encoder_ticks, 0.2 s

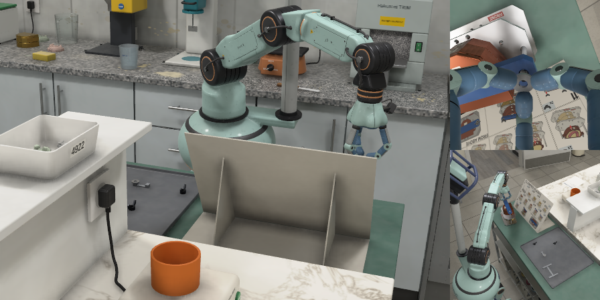R joints -50 50 44 -6 81 24, 423 507 168, 0 1 -100, 89 45 0, 16, tips 0 -17 133, 13 8 132, -14 7 132. Torso joints 271. Base. Camera 1974 621 741, -90 -27 -35, -30 95 3
1479,2617,2547,1980,2966,2319,16,0,-17,133,13,8,132,-14,7,132,271,0,0,2048

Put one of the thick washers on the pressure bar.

1483,2618,2556,1986,2954,2316,1,0,-15,130,10,6,129,-10,3,130,271,0,0,2048
